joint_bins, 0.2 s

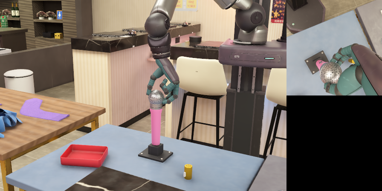R joints 60 52 41 93 -31 54 -116, 458 -257 220, 14 -45 -88, -25 84 -47, 44, tips 15 17 124, 23 76 125, 6 75 125, -10 42 56, -22 41 51. Torso joints 828. Base. Camera 1532 87 548, -90 -33 -28, -34 94 0

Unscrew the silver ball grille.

135 131 139 132 106 141 55 77 128 128 128 128 128 128 128 128 128 128 128 128 128 128 128 128 128 128 128
